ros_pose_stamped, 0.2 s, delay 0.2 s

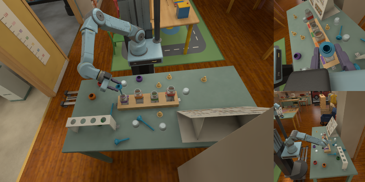R 619 -103 208, 22 83 -51, 96 -27 -2, 37. Base. Camera 1086 75 806, -56 -10 -82, 2 99 -13
pose: {position: {x: 0.6190, y: -0.1029, z: 0.2084}, orientation: {x: -0.694, y: -0.520, z: -0.390, w: 0.309}}
gripper: {position: 0.0369}
base: {forward: 0.0000, left: 0.0000, turn_left: 0.000}

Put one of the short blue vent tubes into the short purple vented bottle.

pose: {position: {x: 0.6185, y: -0.1019, z: 0.2061}, orientation: {x: -0.688, y: -0.525, z: -0.395, w: 0.307}}
gripper: {position: 0.0324}
base: {forward: 0.0000, left: -0.0001, turn_left: 0.000}
